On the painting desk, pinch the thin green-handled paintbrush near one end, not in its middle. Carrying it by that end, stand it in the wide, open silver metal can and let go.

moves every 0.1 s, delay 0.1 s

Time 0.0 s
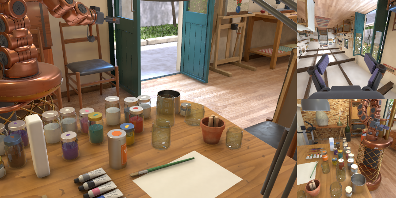C523 R456548602552524582415506552096e389484550

hold
R503504495500500502500
R507509488501501504500
R512515478503503506500
R516519469504504508496
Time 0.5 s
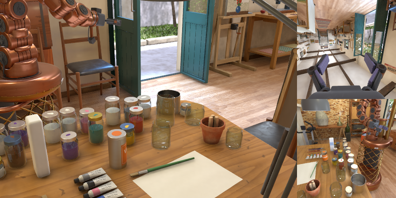C523 R459552597552525582415501553096e393486546

R519522462503504509500
R520523457502504509492
R519523453502505509500
R519523451501506509487e519514474
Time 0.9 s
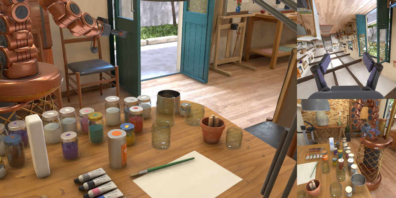C523 R466560583552528581418489557086e401490538

R518521450500506507500e517514475
R517521450499505507485
R516519448498505506500
R515519448497505506485
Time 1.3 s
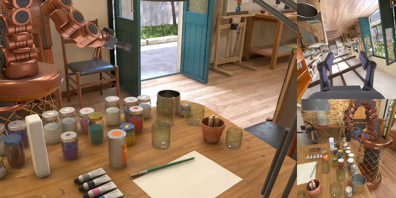C523 R473569562553534577424480562069e409496527

R514518448497506505500
R514517447496506505485
R513517446495505505500
R513516446494505504488
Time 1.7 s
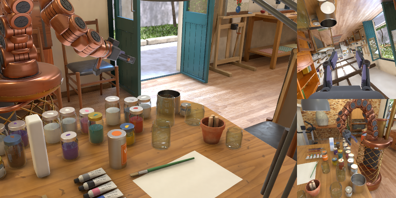C523 R479576540555542572429477567050e413502515

R512518447494506504500
R512517446494506504491
R511517446494506504500
R510517446493507504496
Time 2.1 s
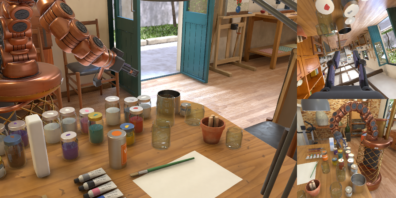C523 R485585515555552565436477573036e416511500

R510516446492507504500
R510517446492507504500
R509518446493507503500
R509519446492507503500
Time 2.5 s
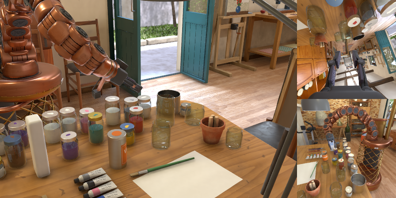C523 R489591495557561556442481579034e417516492

R508520446492507502500
R508521448492507502500
R508523448491507501500
R508525449491507501500e497533480
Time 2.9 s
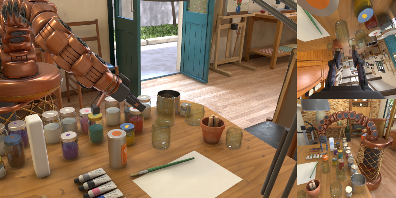C523 R492600473558568545450487585034e417527482

R507528451491507500500
R506532453492506498500
R506537459493505498500
R505541464495504498500
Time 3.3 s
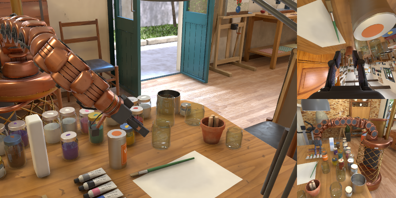C523 R495612453560573533456496590034e417544472

R504542476e505546491
R502539488e505535495
R501530497498501499500e501522500
R501519499e499510500
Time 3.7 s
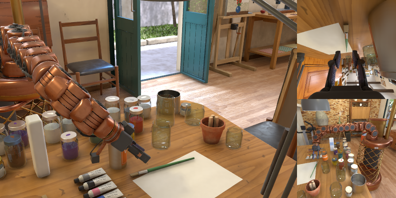C523 R496629444561573530458499591034e419564467

R501508501
hold
hold
R500500500
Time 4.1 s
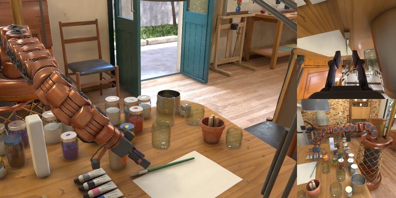C523 R496633445562573528458500591034e418567467

hold
hold
R500501501
R500507502
R500513503
